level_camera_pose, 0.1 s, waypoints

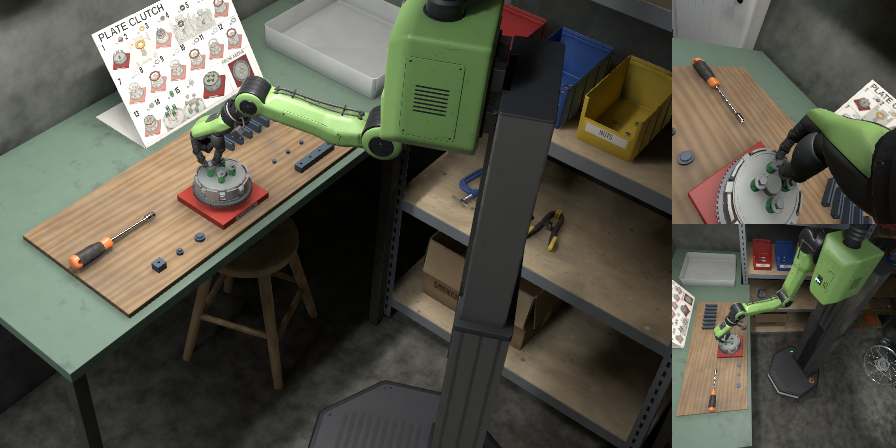R -233 1340 1606, 0 100 0, -95 0 32, 0, tips 8 38 124, 21 55 125, 6 45 76, -10 41 68. Base. Camera 2317, 3 69 73, 100 -4 0
R442835651500600500405500532000t500500500i500500500m500500500r500500500 B500500500

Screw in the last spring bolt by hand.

R442835651500600500405500532005t498494500i502505500r500500499
